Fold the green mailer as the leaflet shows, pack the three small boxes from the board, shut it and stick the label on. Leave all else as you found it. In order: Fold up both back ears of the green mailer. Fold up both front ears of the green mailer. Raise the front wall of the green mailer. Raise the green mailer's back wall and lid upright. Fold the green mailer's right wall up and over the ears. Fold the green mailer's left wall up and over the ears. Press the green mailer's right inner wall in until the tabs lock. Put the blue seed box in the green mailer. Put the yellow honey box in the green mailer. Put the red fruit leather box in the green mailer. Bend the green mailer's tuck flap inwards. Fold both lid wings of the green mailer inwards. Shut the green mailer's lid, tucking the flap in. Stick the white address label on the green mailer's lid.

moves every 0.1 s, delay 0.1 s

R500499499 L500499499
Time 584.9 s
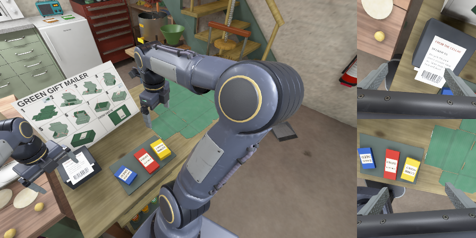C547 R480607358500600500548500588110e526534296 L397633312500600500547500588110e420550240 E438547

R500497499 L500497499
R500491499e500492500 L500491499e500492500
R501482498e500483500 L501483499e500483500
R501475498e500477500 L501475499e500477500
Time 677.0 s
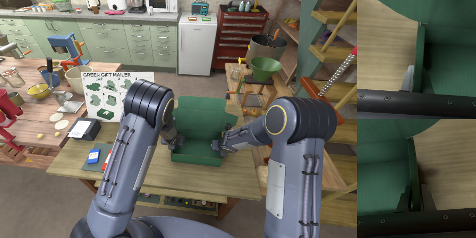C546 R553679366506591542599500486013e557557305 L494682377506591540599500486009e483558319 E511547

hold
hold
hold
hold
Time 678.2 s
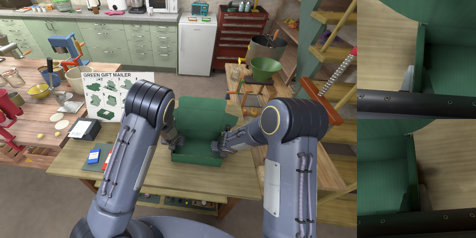C546 R553682366506591541599500486010e558559307 L494682377506591540599500486009e483558319 E511547

hold
hold
R500507502501500499525 L498503500502501500526
R499503503 L498500500
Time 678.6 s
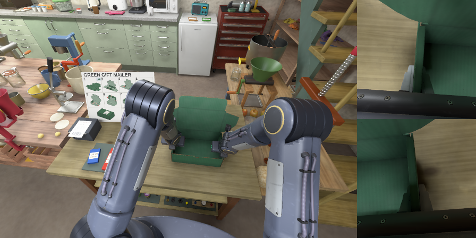C546 R554682366506591540599500486010e560559307 L494682377506591540599500486009e484558319 E511547

R499499505 L498498500
R499491507 L499492500
R498473508502500499500 L499476499499500500500
R498455505499500500465 L500459497495500500500
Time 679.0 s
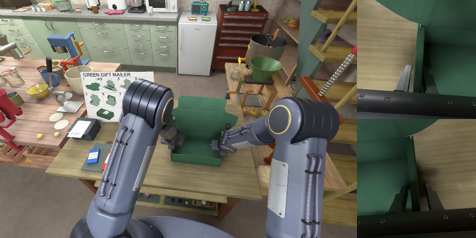C547 R553679367506591540599499486035e560558305 L493679376506591540599500485028e482557318 E511547

R500445502497499501500 L500449497493500501500
R502446501496496502500 L497450496492499501535
R508458499497489503500 L484460495492498501500
R515471497498484504500 L469473493494497501500
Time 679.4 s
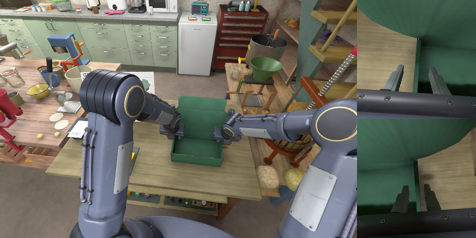C547 R553659368504593537599500489021e574552295 L493660375504595531599500487056e468547311 E511547

R519483495500481504500 L456487492496497500500
R519488494501480505500 L451497490498496500500
R519492494501480505500 L448503490498496500500
R520492494501480505500 L449504490499496500500
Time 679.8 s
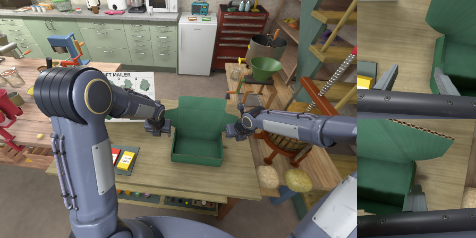C547 R561652366488593535599507516000e590553286 L475655372503596526600500491070e455542307 E511547

R518493495501480504500 L449504491499495500500
R517493495501480504500e532520488 L449503491499495500500
R516493496502480504500 L449503491499496500500
R517493497502480504500 L448503490499496500500
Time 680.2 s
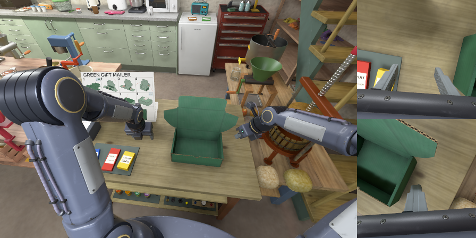C547 R568649365473591531590512543000e604559280 L454657369501597525600499498070e443541304 E511547

R514493500502480504500 L450503490498496501500
R512493502503480503500 L449503490498496501500
R510494505504480503500 L449503491499495500500
R508493506505480503500 L449503491499495500500
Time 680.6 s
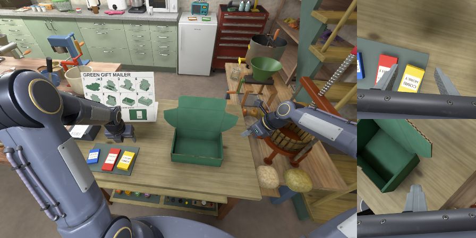C547 R574646365461589525574514566000e612567278 L433658365500597522600500503070e433542301 E511547

R506494509505481503500 L449502491499496500500
R505494511505481502500 L449502491499496500500
R503494513506481502500 L449503490499496500500
R501494514506481502500 L449503491499496501500
